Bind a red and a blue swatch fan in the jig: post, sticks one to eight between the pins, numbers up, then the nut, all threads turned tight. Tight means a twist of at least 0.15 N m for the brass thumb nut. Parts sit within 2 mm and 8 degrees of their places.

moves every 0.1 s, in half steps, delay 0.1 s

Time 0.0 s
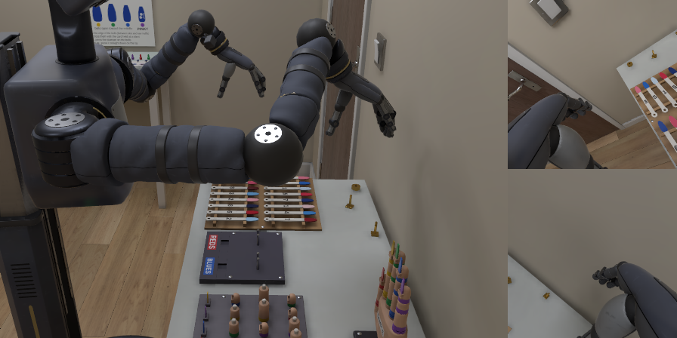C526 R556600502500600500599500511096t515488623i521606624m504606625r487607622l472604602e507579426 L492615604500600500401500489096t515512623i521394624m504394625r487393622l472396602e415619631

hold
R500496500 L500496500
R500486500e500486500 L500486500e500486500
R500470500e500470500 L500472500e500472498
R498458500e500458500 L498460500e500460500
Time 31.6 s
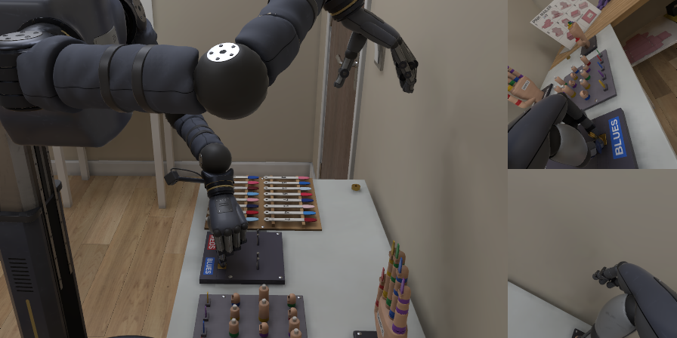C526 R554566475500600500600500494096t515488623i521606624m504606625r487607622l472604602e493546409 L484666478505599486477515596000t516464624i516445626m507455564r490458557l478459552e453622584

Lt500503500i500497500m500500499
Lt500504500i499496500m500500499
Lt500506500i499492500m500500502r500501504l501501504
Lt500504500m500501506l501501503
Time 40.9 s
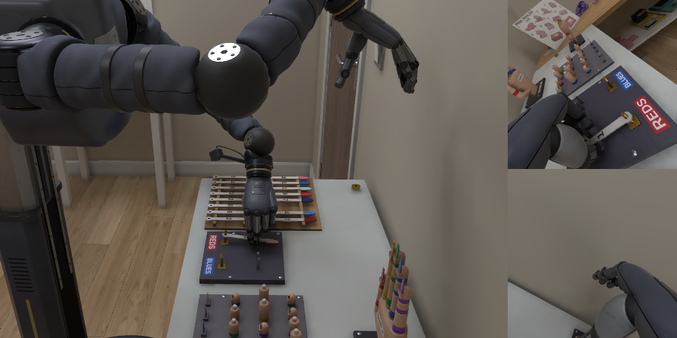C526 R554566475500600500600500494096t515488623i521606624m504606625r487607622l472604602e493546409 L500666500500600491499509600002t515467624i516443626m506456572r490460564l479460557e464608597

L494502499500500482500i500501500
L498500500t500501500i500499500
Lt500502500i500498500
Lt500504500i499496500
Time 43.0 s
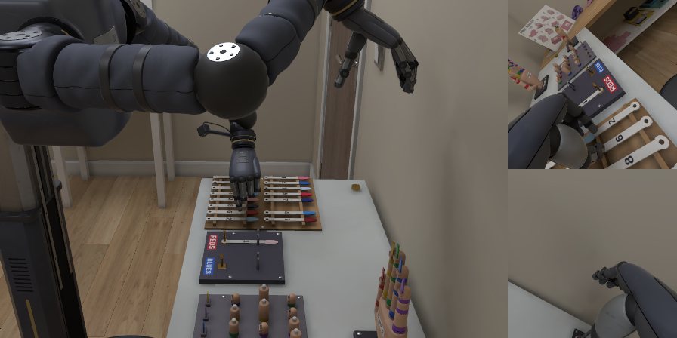C526 R554566475500600500600500494096t515488623i521606624m504606625r487607622l472604602e493546409 L492662532504599491501509600007t515469624i515438625m506456574r490460566l479461559e451591620

L485500570501502506500i500499500m500500501r500500501l500500501
L490500553500502504500l500500501
L492500537
L496500521
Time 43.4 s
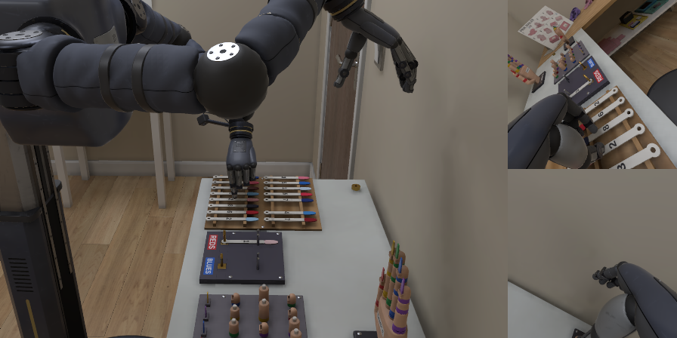C526 R554566475500600500600500494096t515488623i521606624m504606625r487607622l472604602e493546409 L489662546501600491501509600006t515469624i515438625m507457574r490460566l479461560e445582626

hold
hold
hold
L500518498500500502500
L498534500
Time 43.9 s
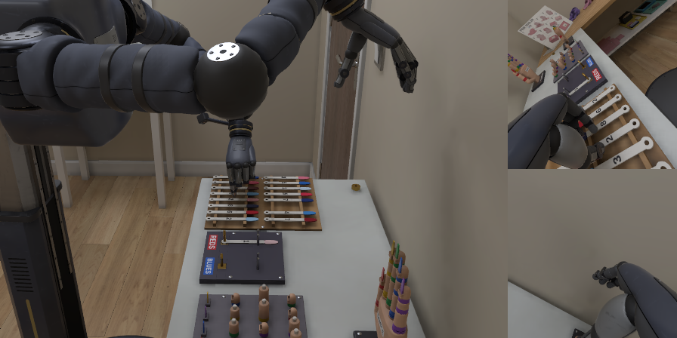C526 R554566475500600500600500494096t515488623i521606624m504606625r487607622l472604602e493546409 L489662548500600491501509600006t515469624i515438625m507457574r490460566l479461560e444580627

L498532500
L500520500
L500510500
hold
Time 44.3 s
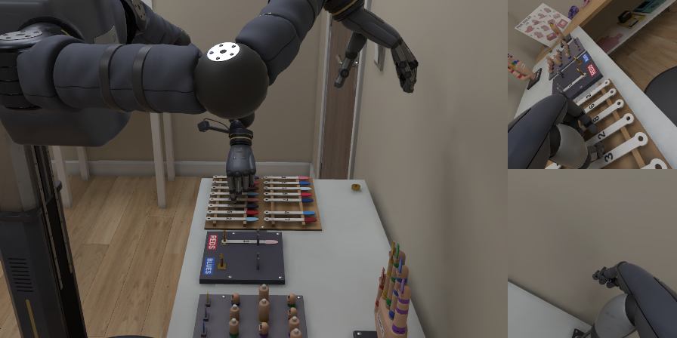C526 R554566475500600500600500494096t515488623i521606624m504606625r487607622l472604602e493546409 L489668548499600491501509600006t515469624i515438625m507457574r490460566l479461560e444584626

hold
Lt500496500i500504500
Li500505500
Lt500496500
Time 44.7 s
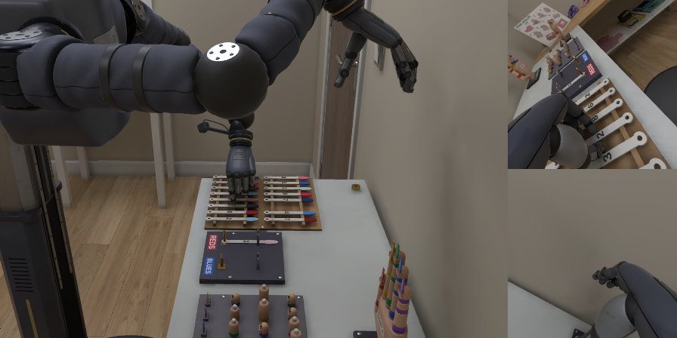C526 R554566475500600500600500494096t515488623i521606624m504606625r487607622l472604602e493546409 L489668548500600491501509600004t515467624i515440626m507457574r490460566l479461560e444584626

Li500502500
L500498500i500502499m500500499r500500499l500500499
L500490500t500499499m500500498r500499498l500499498
L502478498t500497499i501504499
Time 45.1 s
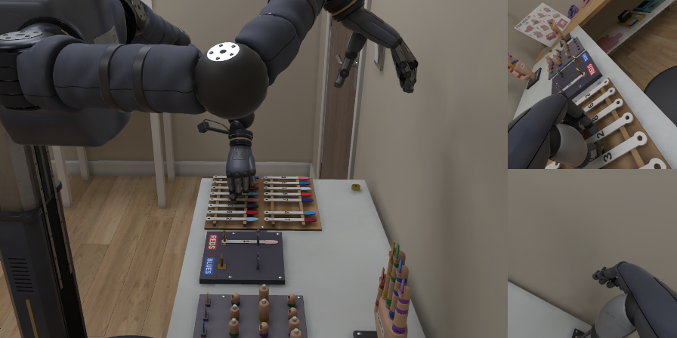C526 R554566475500600500600500494096t515488623i521606624m504606625r487607622l472604602e493546409 L489668548500600491501509600002t515466625i516441626m507456574r490460566l479461559e444584626

L503458492m500500498r500500498
L506440477i500503500
L510444447502500500500
L517460420502500498500
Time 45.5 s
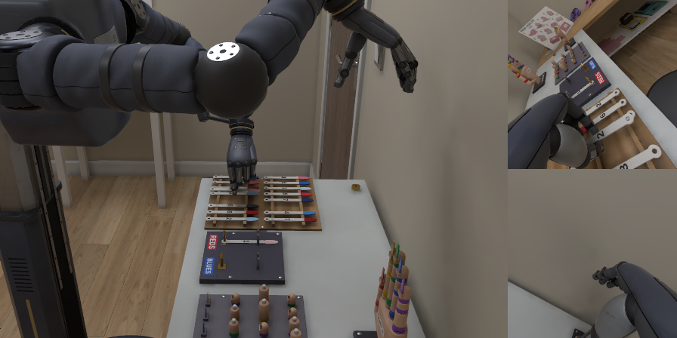C526 R554566475500600500600500494096t515488623i521606624m504606625r487607622l472604602e493546409 L490658544500600491501509600002t515466624i516442626m507456572r490460564l478460558e445581627

L522480403500500498500
L523494399e555556448
L523500399500500498500e558554439
L521502399
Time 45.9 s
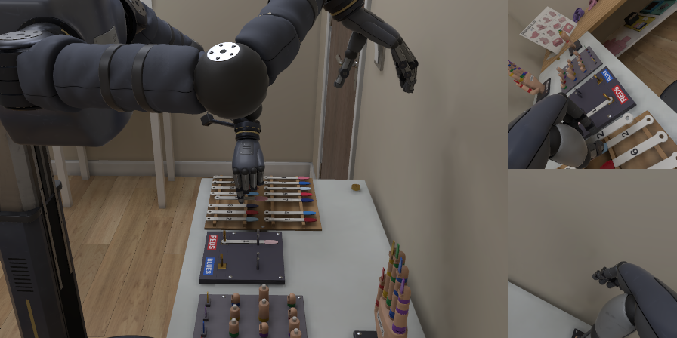C526 R554566475500600500600500494096t515488623i521606624m504606625r487607622l472604602e493546409 L495654523501600492501508600002t515466624i516442626m507456572r490460563l478460558e455591618

L520506405500498498500
L517512416500498496500
L512520442
L507526469
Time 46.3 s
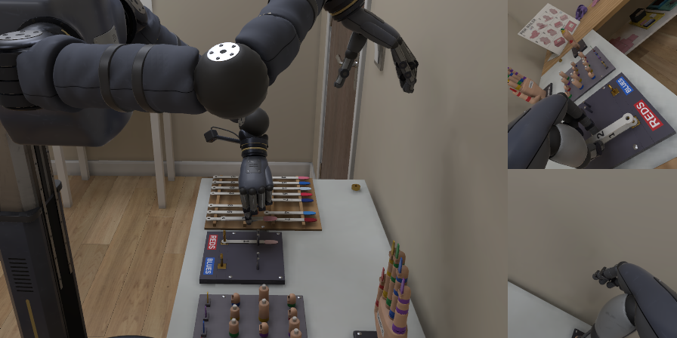C526 R554566475500600500600500494096t515488623i521606624m504606625r487607622l472604602e493546409 L499656503503600492501508600002t515466624i516442626m507456572r490460563l478460558e465602603

L503518488
hold
L498500500
hold
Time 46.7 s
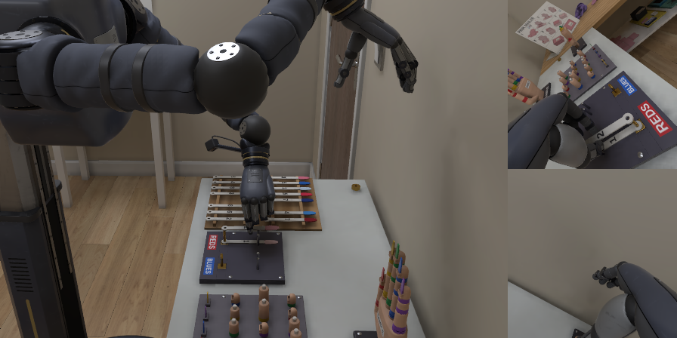C526 R554566475500600500600500494096t515488623i521606624m504606625r487607622l472604602e493546409 L499659501503600492501508600002t515466624i516442626m507456572r490460563l478460558e466605599

hold
L498502498
L498502498498498500500
L498504498
L500504500
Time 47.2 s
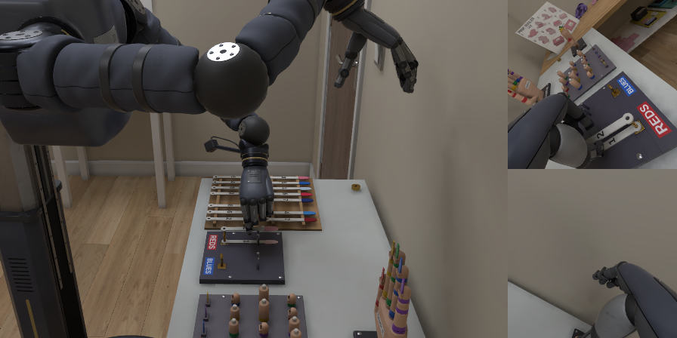C526 R554566475500600500600500494096t515488623i521606624m504606625r487607622l472604602e493546409 L499660500503600491500509600002t515466624i516442626m507456572r490460563l478460558e466605599

L500506500
hold
L500504498
hold
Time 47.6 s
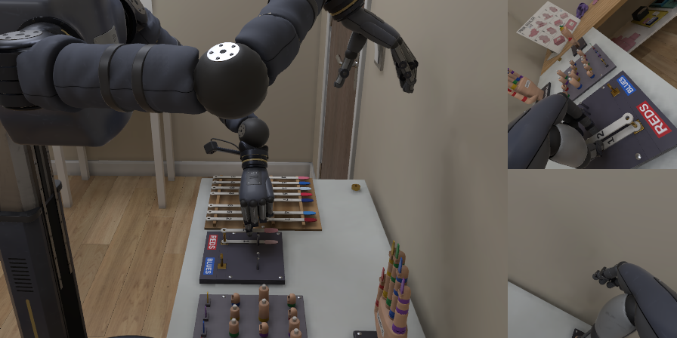C526 R554566475500600500600500494096t515488623i521606624m504606625r487607622l472604602e493546409 L499661500503600491500509600002t515466624i516442626m507456572r490460563l478460558e466606599

hold
L502500502
L500502504
L498502504
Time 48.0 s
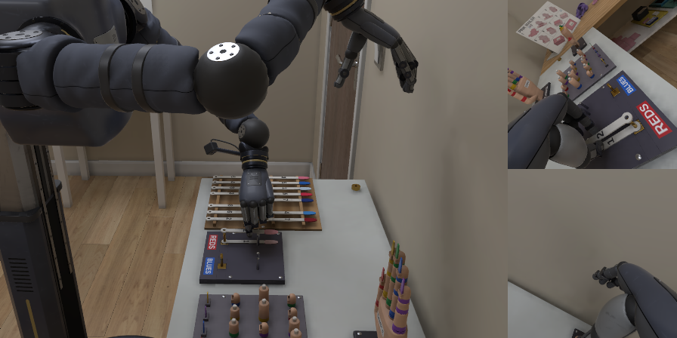C526 R554566475500600500600500494096t515488623i521606624m504606625r487607622l472604602e493546409 L499661500503600491500509600002t515466624i516442626m507456572r490460563l478460558e466606599

L496500500
L496500498
L498502496
L502502496
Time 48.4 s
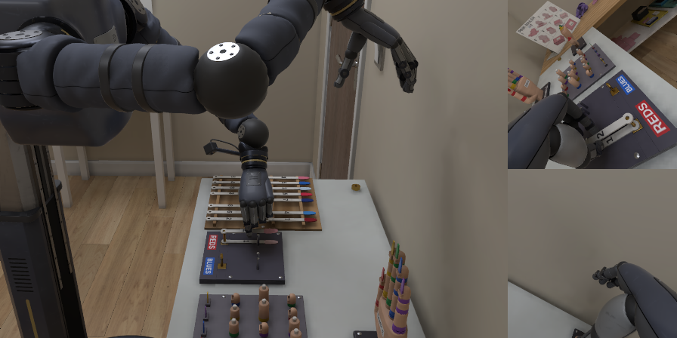C526 R554566475500600500600500494096t515488623i521606624m504606625r487607622l472604602e493546409 L499661500503600491500509600002t515466624i516442626m507456572r490460563l478460558e465606599

L502504500
L502506502
L502508502500500504500
L502510502501500508500
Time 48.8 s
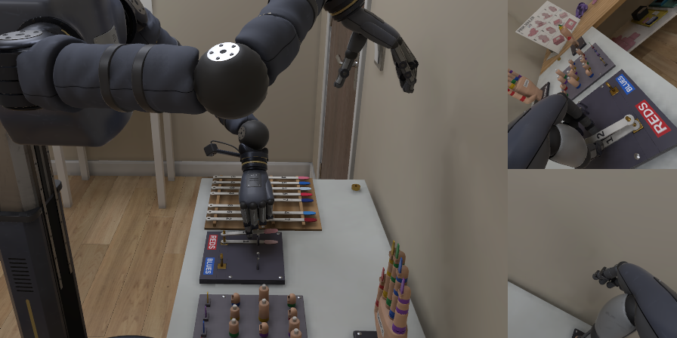C526 R554566475500600500600500494096t515488623i521606624m504606625r487607622l472604602e493546409 L499662500503600491500509600001t515466624i516442626m507456572r490460563l478460558e465606599

L502506500
Lt501498500l500500499
hold
hold
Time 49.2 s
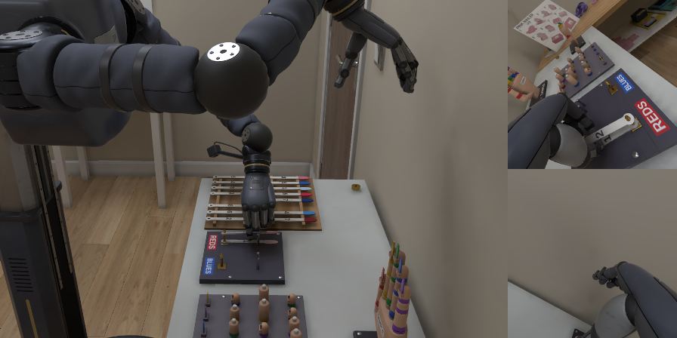C526 R554566475500600500600500494096t515488623i521606624m504606625r487607622l472604602e493546409 L499664500499600491500509600000t515465624i516443626m507456572r490460563l478460558e466606598

L502510500501500508500
L502518500501500512500t500497499i500503499
L500514500500500500500
L496506500498500484500
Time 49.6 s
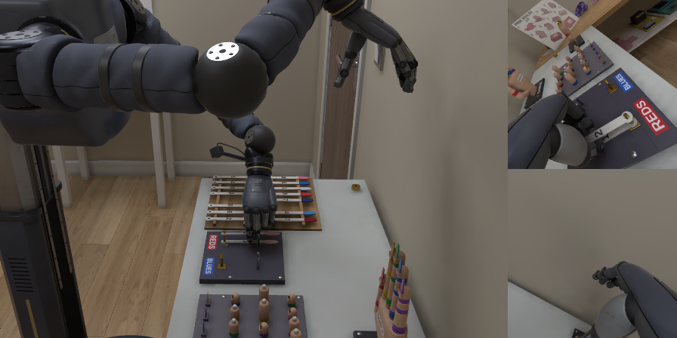C526 R554566475500600500600500494096t515488623i521606624m504606625r487607622l472604602e493546409 L499666500495600492499508600000t516464624i516444626m507456572r490460563l478460557e467607597

L492504501500498478500
L492502501500500478500
L496500500500500486500t500501500i500498500l501500501
Lt499505501i499494501m500500502r500500502
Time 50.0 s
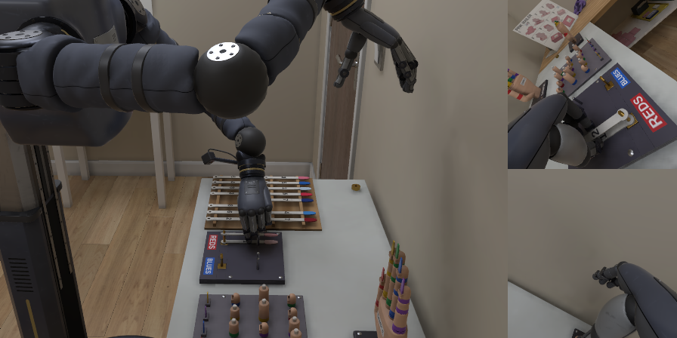C526 R554566475500600500600500494096t515488623i521606624m504606625r487607622l472604602e493546409 L499667500509599491500509600000t516463624i516446625m507456572r490460563l478460557e463608599

Lt500508501i499491501l500500502
Li499492500
Lt500505500m500500501r500500501
Ll500501501
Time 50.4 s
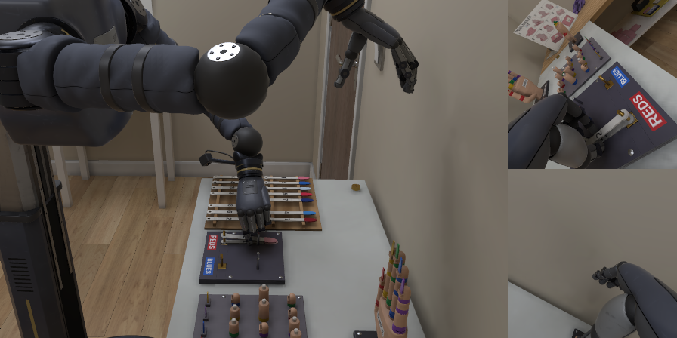C526 R554566475500600500600500494096t515488623i521606624m504606625r487607622l472604602e493546409 L499667500511599491500509600006t515468624i515438626m507456573r490460565l478460559e463608599

Lt500503500
hold
L500490500
L500476502
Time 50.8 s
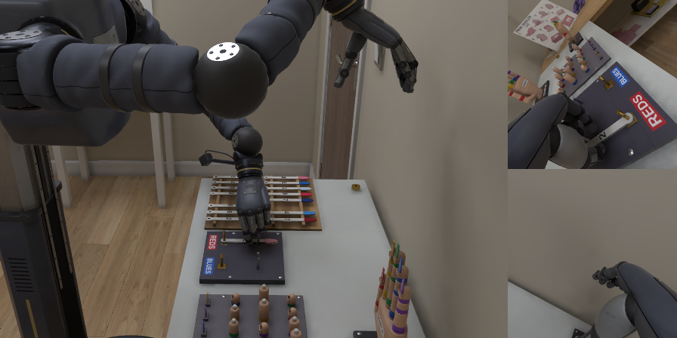C526 R554566475500600500600500494096t515488623i521606624m504606625r487607622l472604602e493546409 L499667500511599491500509600009t515471624i515436625m507456574r490460566l478461560e463608599

L503456514t500499500
L509446529
L520462558498500502500
L529486585498502504500
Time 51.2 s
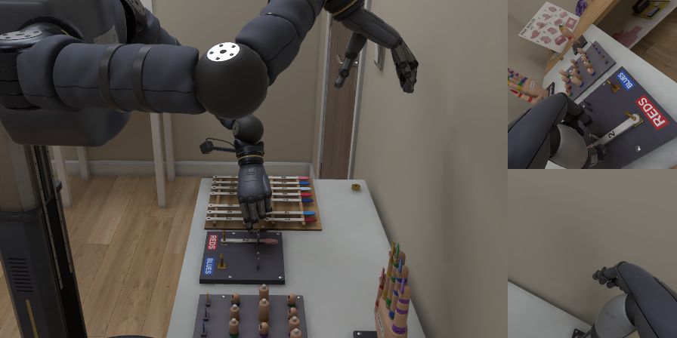C526 R554566475500600500600500494096t515488623i521606624m504606625r487607622l472604602e493546409 L500658504511599492500508600010t515471624i515436625m507456574r490460566l478461560e463604603

L533498599501502506500t500498500i500501500m500500499r500500499l501500499
L535498599i500502500m499500500r499500500l501500500
L535500597500500504500i500501500m500500499l500500499
L533500597500500504500i500501500m500500501r500500501l500499500
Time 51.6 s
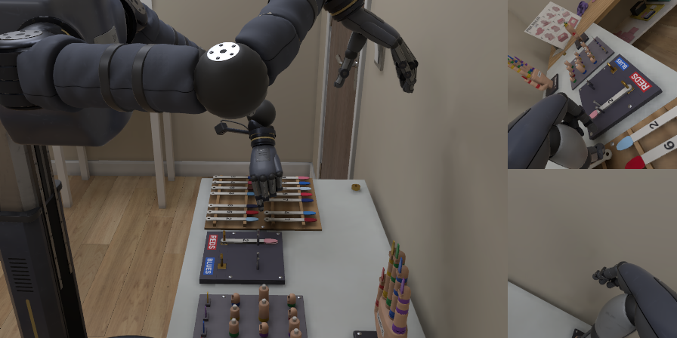C526 R554566475500600500600500494096t515488623i521606624m504606625r487607622l472604602e493546409 L507656524508599491501509600008t515470624i515437625m506456574r490460565l479461559e460594614

L533500597500500504500t500498500i500501500m500500499r500499500
L533502597500502504500t499500500i500499500m500500501
L533502597500502504500i500500501
L533500597500500504500t500501500i499500500r500500501l500501500
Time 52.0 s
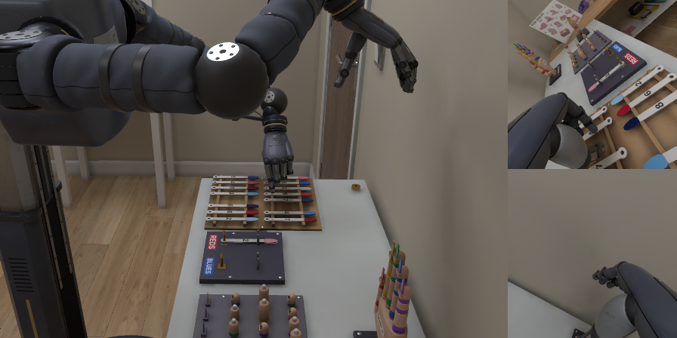C526 R554566475500600500600500494096t515488623i521606624m504606625r487607622l472604602e493546409 L514656545505599491501509600006t515468624i515438625m506456573r490459566l479460559e456588620

L533500599500500504500i500501500e501480510
L533502597500502504500e506488503
L532504589502500504500e510498497
L527512578502500504500e513504493
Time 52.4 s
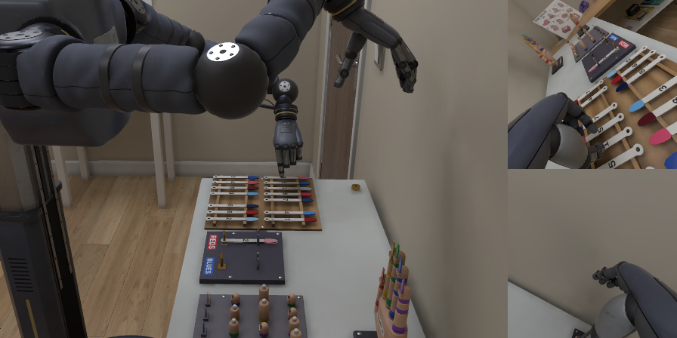C526 R554566475500600500600500494096t515488623i521606624m504606625r487607622l472604602e493546409 L521656567502600490501510600007t515469624i515438625m507456574r490460566l478461559e455584622

L518522550
L509530523
L503522508
hold
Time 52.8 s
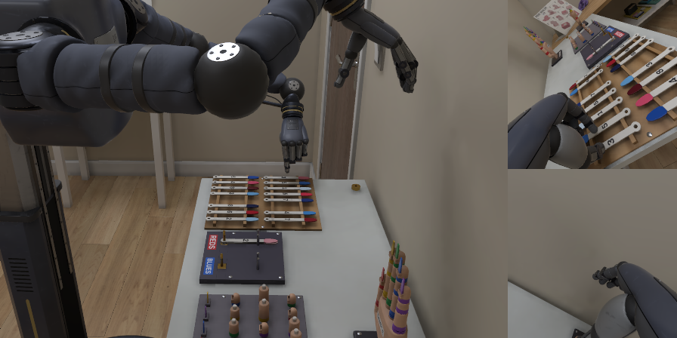C526 R554566475500600500600500494096t515488623i521606624m504606625r487607622l472604602e493546409 L525661579500600491501509600007t515469624i516438625m507456574r490460566l478461559e458586619

L500500500500500500500
hold
hold
L500516498
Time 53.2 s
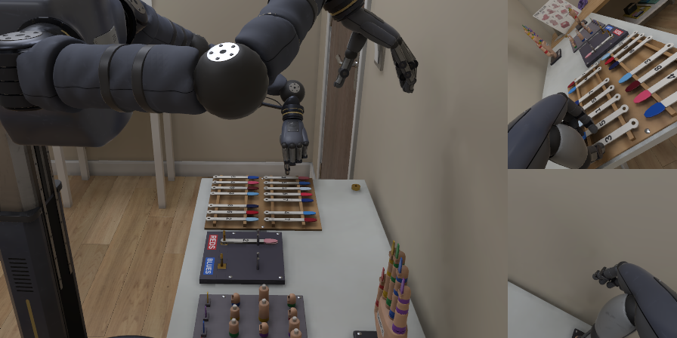C526 R554566475500600500600500494096t515488623i521606624m504606625r487607622l472604602e493546409 L525662580500600491501509600007t515469624i516438625m507456574r490460566l478461559e458587619

L500532498
L500530498
L500520500
L500512500
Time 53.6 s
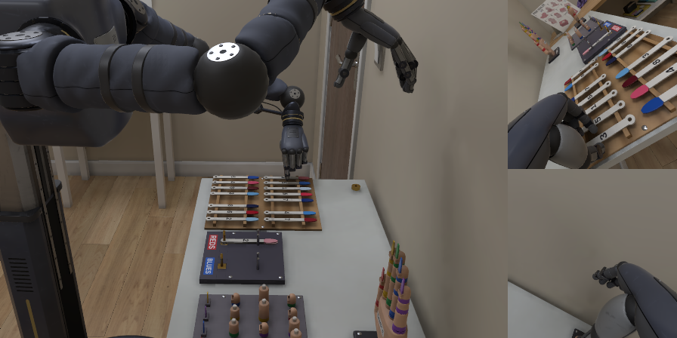C526 R554566475500600500600500494096t515488623i521606624m504606625r487607622l472604602e493546409 L526667579500600491501509600007t515469624i516438625m507456574r490460566l478461559e459590617

hold
hold
Lt500496500i500504500
Lt500495500i500505500
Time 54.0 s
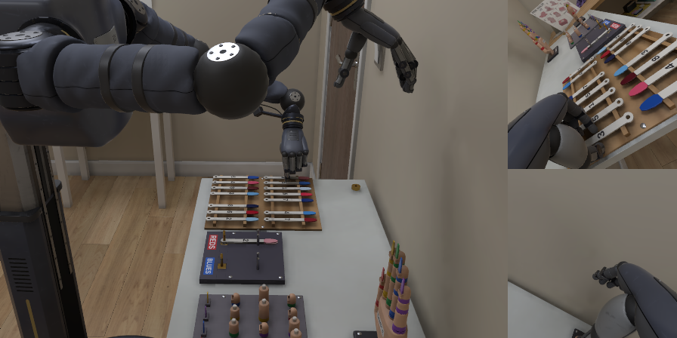C526 R554566475500600500600500494096t515488623i521606624m504606625r487607622l472604602e493546409 L526668579500600491501509600007t515469624i516438625m507456574r490460566l478461559e459591616

Li501505500
Lt500496500i501506500
Lt500498499i500503499m500500499r500500499
Lm500500498r500500498l501499499
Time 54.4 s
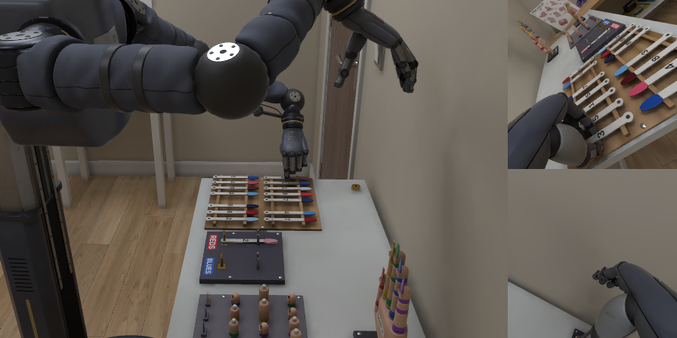C526 R554566475500600500600500494096t515488623i521606624m504606625r487607622l472604602e493546409 L526668579500600491501509600002t515466625i516442626m507456574r490460566l478461559e459590616

L500498500l501499498
L500490500m500500498r500500498
L498478498
L495456490
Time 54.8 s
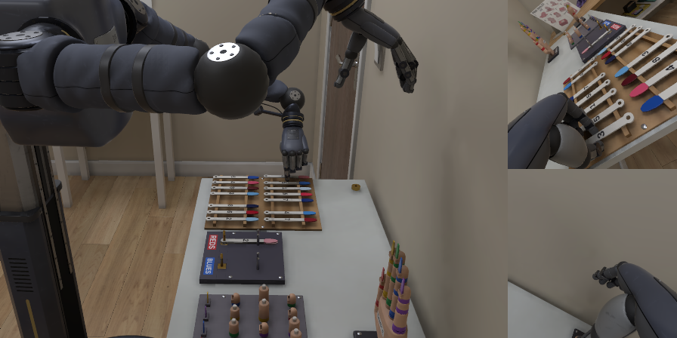C526 R554566475500600500600500494096t515488623i521606624m504606625r487607622l472604602e493546409 L526667579500600491501509600002t515466624i516442626m507456572r490459564l479460558e459590617

L492440479
L484444449
L475460422e491480513
L468480407500500500500
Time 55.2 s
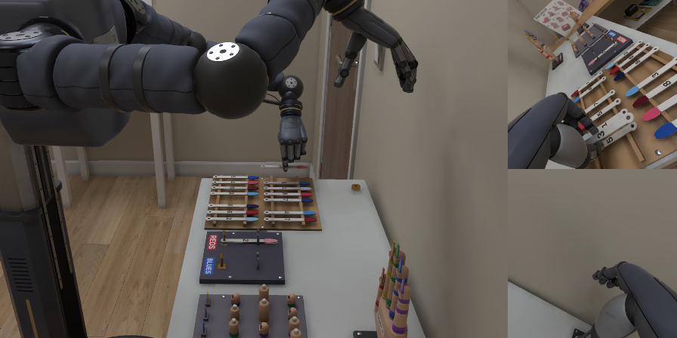C526 R554566475500600500600500494096t515488623i521606624m504606625r487607622l472604602e493546409 L523656571500600491501509600002t515466624i516442626m507456572r490460564l479460557e456585621

L467492401500500498500
L467500401
L467500401
L465500401
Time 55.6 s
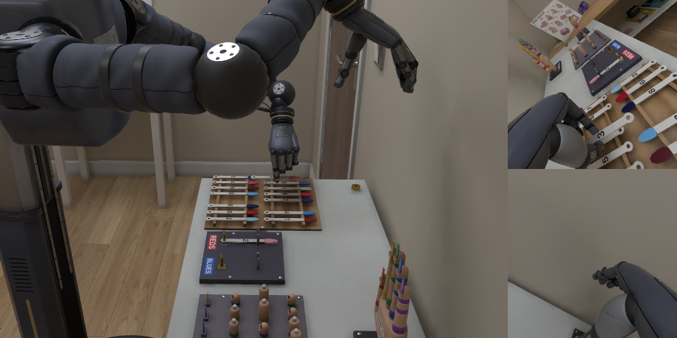C526 R554566475500600500600500494096t515488623i521606624m504606625r487607622l472604602e493546409 L516654549501600492501508600002t515466624i516442626m507456572r490460564l479460557e456586621

L465500401500500498500
L467500401e525522473
L467498401
L467498401
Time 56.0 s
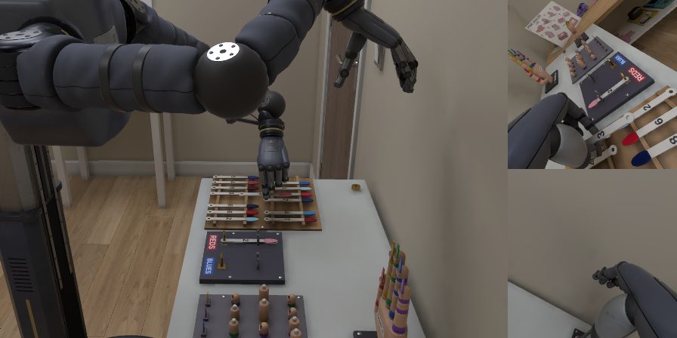C526 R554566475500600500600500494096t515488623i521606624m504606625r487607622l472604602e493546409 L508654527502600492501508600002t515466624i516442626m507456572r490460564l479460557e460591615

L467500403500500498500
L470506409
L473514420
L480522444
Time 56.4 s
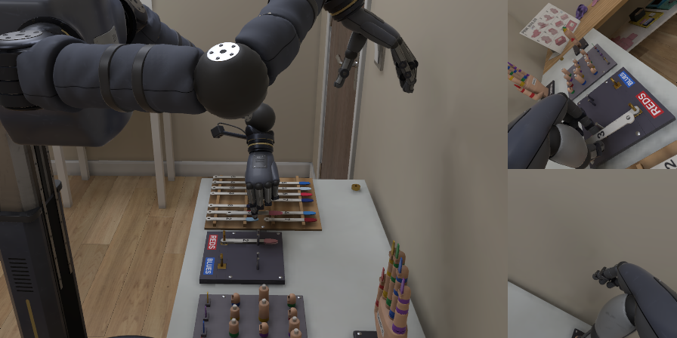C526 R554566475500600500600500494096t515488623i521606624m504606625r487607622l472604602e493546409 L501655507503600492501508600002t515466624i516442626m507456572r490460564l479460557e466599606

L489526469
L495518489
hold
hold
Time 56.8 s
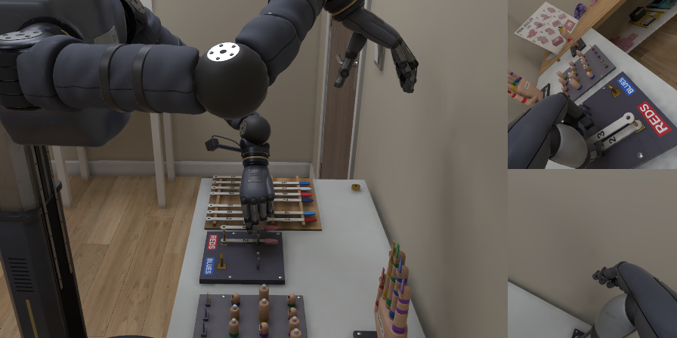C526 R554566475500600500600500494096t515488623i521606624m504606625r487607622l472604602e493546409 L499659500503600492501508600002t515466624i516442626m507456572r490460564l479460557e468604599

hold
L500504498498498498500
L500506498498496498500
L500506500
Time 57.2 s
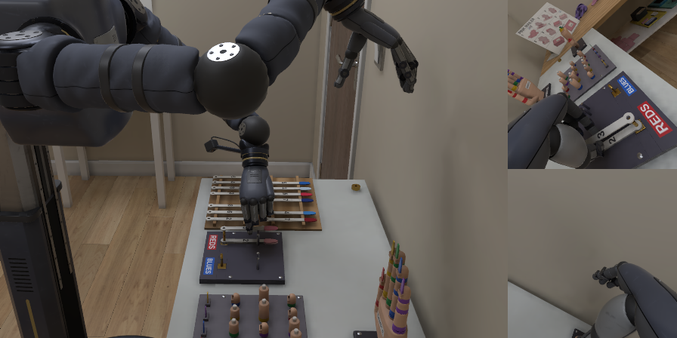C526 R554566475500600500600500494096t515488623i521606624m504606625r487607622l472604602e493546409 L499660500503600491500509600002t515466624i516442626m507456572r490460564l479460557e467604600

L500506500
L500504498
L500502496
L502502498
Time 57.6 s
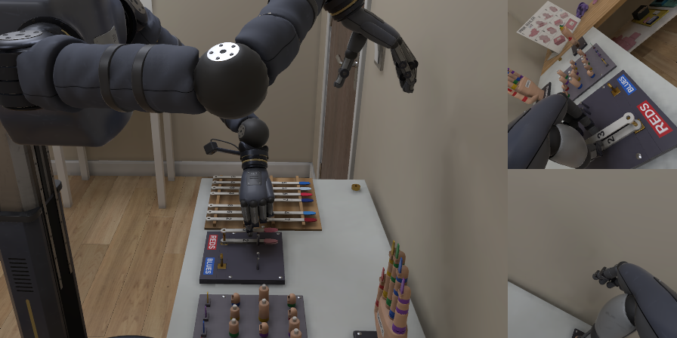C526 R554566475500600500600500494096t515488623i521606624m504606625r487607622l472604602e493546409 L499661500504600491500509600002t515466624i516442626m507456572r490460564l479460557e467605599

L502502502
L500500504
L499500506
L496500502
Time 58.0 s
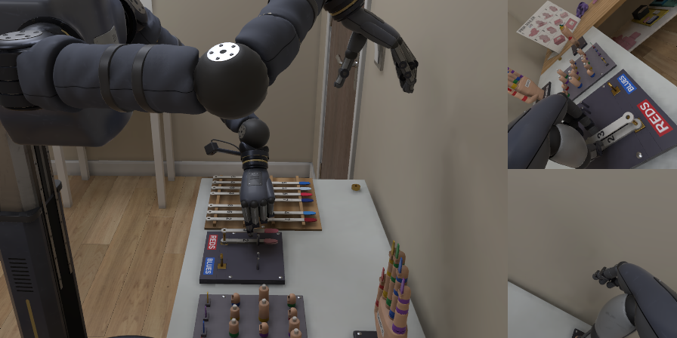C526 R554566475500600500600500494096t515488623i521606624m504606625r487607622l472604602e493546409 L500661500504600491500509600002t515466624i516442626m507456572r490460564l479460557e467605599

L496502496
hold
L502502498
L502504500
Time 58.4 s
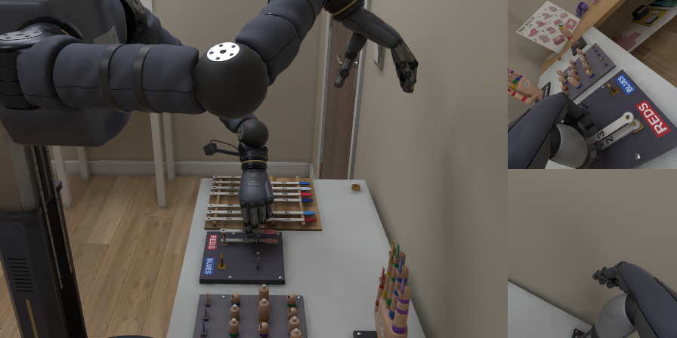C526 R554566475500600500600500494096t515488623i521606624m504606625r487607622l472604602e493546409 L499661500504600491500509600002t515466624i516442626m507456572r490460564l479460557e466605599

L502504502
L502508502500500504500
L502510500501500508500
L502506498
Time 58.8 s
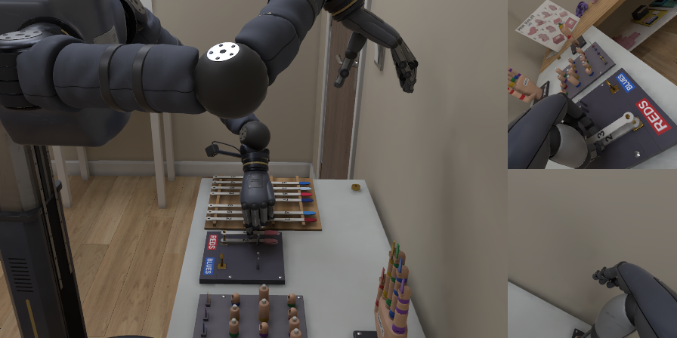C526 R554566475500600500600500494096t515488623i521606624m504606625r487607622l472604602e493546409 L500663500502600491499509600002t515466624i516442626m507456572r490460564l479460557e467605599

hold
hold
hold
L500506500499500506500
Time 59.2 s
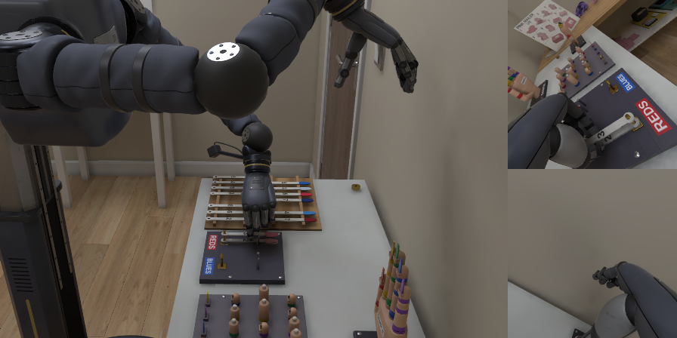C526 R554566475500600500600500494096t515488623i521606624m504606625r487607622l472604602e493546409 L500663500500600491499509600002t515466624i516442626m507456572r490460564l479460557e467605598

L502514500499500508500
L498516500501500494500
L494512501500500482500t501498500i500501500
L494506501500500484500t500499500
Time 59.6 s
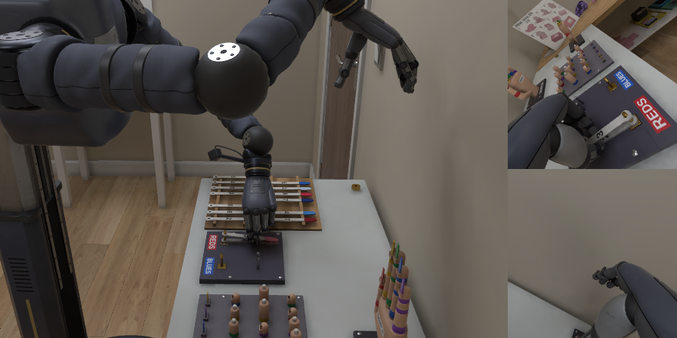C526 R554566475500600500600500494096t515488623i521606624m504606625r487607622l472604602e493546409 L500666500501600491500509600002t515466624i516442626m507456572r490460564l479460557e467606598

Lt500501500i500499500
L498500500t500503500i500498500
Lt500504500i500496500
Lt500504500
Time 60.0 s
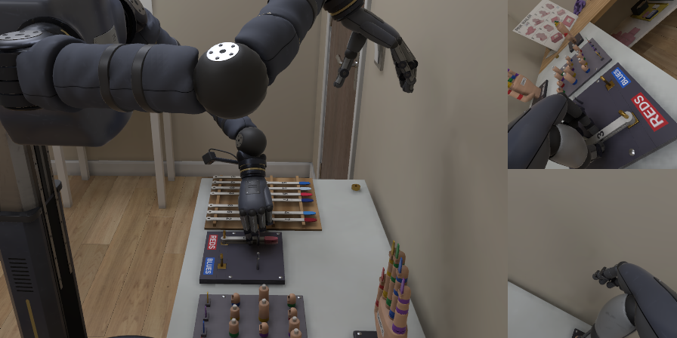C526 R554566475500600500600500494096t515488623i521606624m504606625r487607622l472604602e493546409 L499667500507599491500509600005t515468624i516441626m507456572r490460564l479460557e465606599

Li499496500
hold
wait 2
L500498500
L500488500
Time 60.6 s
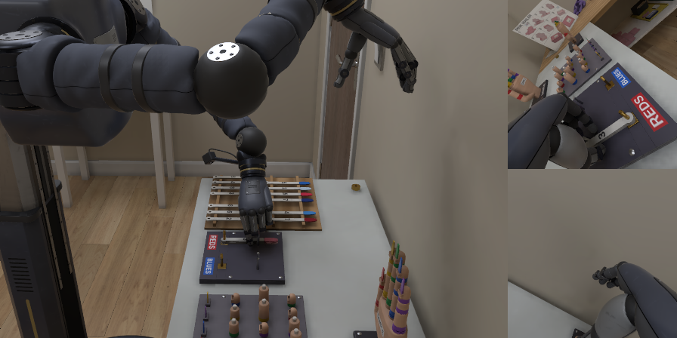C526 R554566475500600500600500494096t515488623i521606624m504606625r487607622l472604602e493546409 L499667500506599491500509600010t515471624i515436626m507456572r490460564l479460557e465606599

L500478504t500499500m500500501r500500501l500500501
L497476526m500500502
L492480553500500502500r500500502l500500502
L488486576
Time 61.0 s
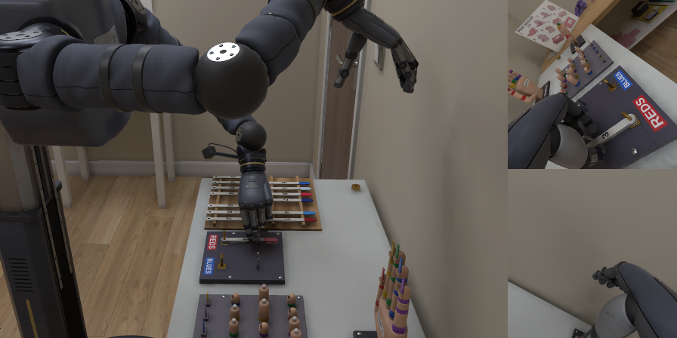C526 R554566475500600500600500494096t515488623i521606624m504606625r487607622l472604602e493546409 L499663503506599491500509600009t515471624i515436626m507456573r490460565l479460558e465604601

L487492588498502502500i500502500
L486496594t500498500
L486498594500500504500
L488500594
